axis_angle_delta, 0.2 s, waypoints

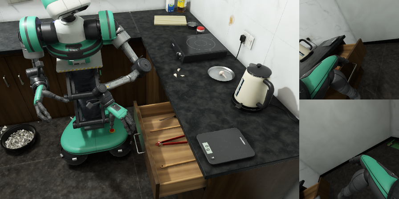R 556 -76 363, 48 73 -48, 83 -55 -2, 96, tips 15 -12 123, 21 106 124, 4 106 125, -13 107 122, -28 104 102. L 571 186 182, 23 4 -97, -65 -74 -18, 96, tips 15 12 123, 21 -106 124, 4 -106 125, -13 -107 122, -28 -104 102. Camera 1357 150 1052, -74 17 -66, 23 97 0

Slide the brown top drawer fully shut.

right position: 0.0 0.1 0.1; rotation: -0.22 0.29 -0.93 0.1
left position: 1.7 -2.3 -12.0; rotation: 0.95 -0.15 0.28 8.4; thumb: 0.0 0.0 0.0; index: 0.0 0.0 0.0; middle: 0.0 0.0 0.0
